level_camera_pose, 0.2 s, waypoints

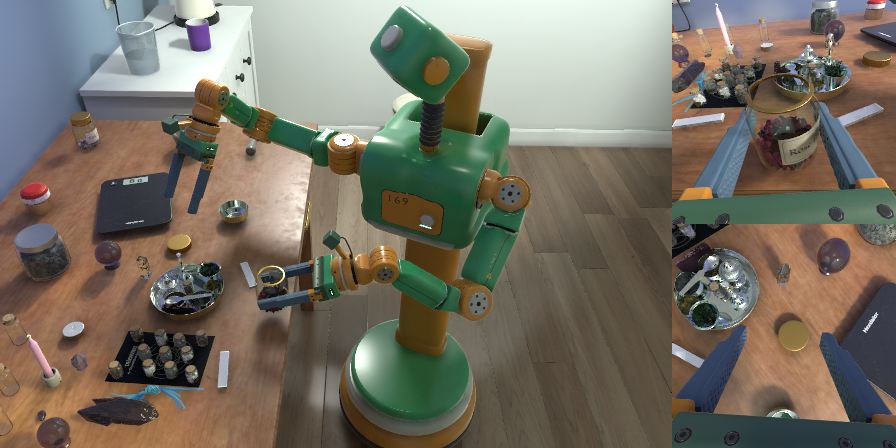R -328 684 931, -34 85 -39, -72 2 69, 76. L -137 754 736, -96 26 -2, -2 1 100, 60. Camera 812, 0 63 78, 100 1 0
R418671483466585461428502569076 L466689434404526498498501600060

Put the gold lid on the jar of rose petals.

R414680486463585463430501572076 L466688434404526498498501600050
